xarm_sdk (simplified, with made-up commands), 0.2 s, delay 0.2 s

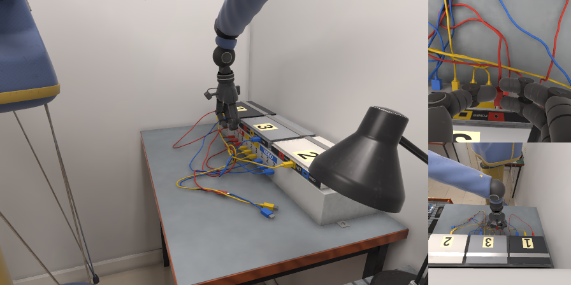R 668 -349 119, 12 0 -99, 42 91 4, 3, tips 0 -15 159, 15 8 159, -15 12 160. Camera -111 -1038 464, 66 66 -36, 70 -71 -1
arm.set_servo_cartesian([668.0, -349.4, 118.6, 177.4, 6.1, 154.9])
arm.set_gripper_position(16)
arm.move_thumb(0.0, -15.4, 159.1)
arm.move_index(15.2, 8.3, 158.8)
arm.move_middle(-15.2, 11.7, 160.0)

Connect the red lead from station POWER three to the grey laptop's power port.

arm.set_servo_cartesian([689.3, -358.1, 112.7, 178.4, 6.5, 155.8])
arm.set_gripper_position(0)
arm.move_thumb(0.0, 8.7, 140.7)
arm.move_index(15.2, -9.6, 147.0)
arm.move_middle(-15.2, -10.2, 146.8)
